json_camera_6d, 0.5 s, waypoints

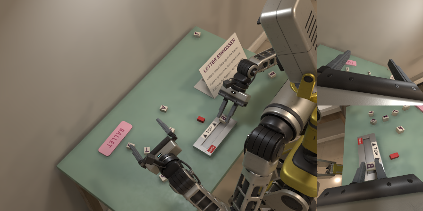R 254 45 1669, -39 89 24, -78 -46 42, 27. L -38 95 1363, -50 -59 63, 71 -70 -8, 110. Base. Camera 1445, -9 -59 -80
{"right": {"position": [0.254, 0.045, 1.669], "rotation": [-0.486, 0.018, -0.874, -0.781, -0.458, 0.425], "gripper": 0.027}, "left": {"position": [-0.038, 0.095, 1.363], "rotation": [-0.486, -0.409, -0.772, 0.714, -0.695, -0.081], "gripper": 0.110}, "base": [0.000, 0.000, 0.000]}

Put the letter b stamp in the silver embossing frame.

{"right": {"position": [0.259, 0.050, 1.677], "rotation": [-0.487, 0.020, -0.873, -0.782, -0.454, 0.426], "gripper": 0.022}, "left": {"position": [-0.039, 0.095, 1.364], "rotation": [-0.487, -0.409, -0.772, 0.713, -0.696, -0.081], "gripper": 0.110}, "base": [0.000, 0.000, 0.000]}
